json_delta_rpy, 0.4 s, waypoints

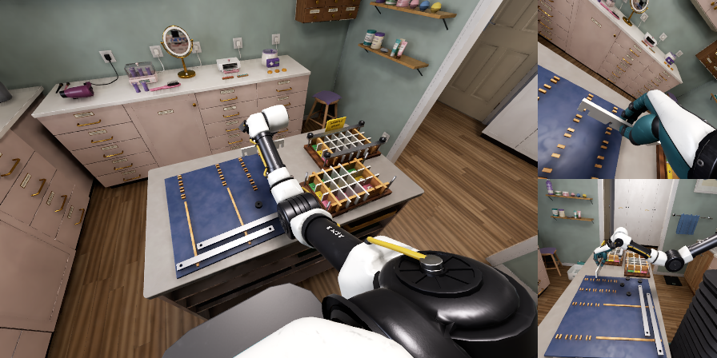R 665 -301 155, 6 -1 -100, 99 -16 6, 1, tips 15 38 124, 24 53 126, 6 55 125, -10 43 56, -22 42 51. Base. Head -26 48. Camera 65 -38 674, 60 -29 -75, -44 -90 0

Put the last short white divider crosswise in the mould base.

{"arm": {"position": {"x": -80.2, "y": -98.0, "z": 0.2}, "rotation": {"roll": 0.4, "pitch": -0.2, "yaw": -25.7}, "grip": 0.00, "thumb": {"thumb_x": 2.5, "thumb_y": 15.9, "thumb_z": -5.9}, "index": {"index_x": -2.5, "index_y": -8.7, "index_z": -3.1}, "middle": {"middle_x": -0.3, "middle_y": -6.8, "middle_z": -3.3}, "ring": {"ring_x": -0.1, "ring_y": 0.2, "ring_z": -0.1}, "little": {"little_x": 0.3, "little_y": 0.0, "little_z": -0.1}}}
